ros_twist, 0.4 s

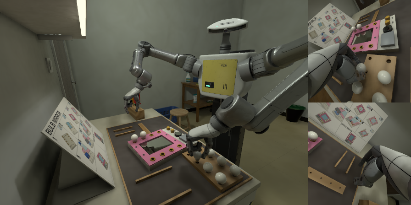R 592 -302 120, 0 0 -100, 97 -24 0, 25, tips 14 22 134, 16 79 135, 7 47 80, -11 43 71. L 586 180 61, 0 0 -100, -52 85 0, 14, tips 15 -29 134, 17 -72 135, 7 -47 74, -11 -43 66. Base. Camera 1000 444 426, -59 -75 -29, -77 63 -5

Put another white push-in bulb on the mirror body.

right_twist: {linear: {x: 0.000, y: 0.000, z: 0.000}, angular: {x: 0.00, y: 0.00, z: 0.00}}
right_gripper: {position: 0.025}
right_thumb: {thumb_x: 0.000, thumb_y: 0.000, thumb_z: 0.000}
right_index: {index_x: 0.000, index_y: 0.000, index_z: 0.000}
right_middle: {middle_x: 0.000, middle_y: 0.000, middle_z: 0.000}
right_ring: {ring_x: 0.000, ring_y: 0.000, ring_z: 0.000}
left_twist: {linear: {x: 0.005, y: -0.078, z: 0.065}, angular: {x: 0.00, y: 0.00, z: 0.00}}
left_gripper: {position: 0.000}
left_thumb: {thumb_x: 0.000, thumb_y: 0.011, thumb_z: 0.003}
left_index: {index_x: -0.002, index_y: -0.010, index_z: 0.004}
left_middle: {middle_x: 0.000, middle_y: 0.000, middle_z: -0.011}
left_ring: {ring_x: 0.000, ring_y: -0.003, ring_z: -0.007}
cmd_vel: {linear: {x: 0.000, y: 0.000}, angular: {z: 0.000}}
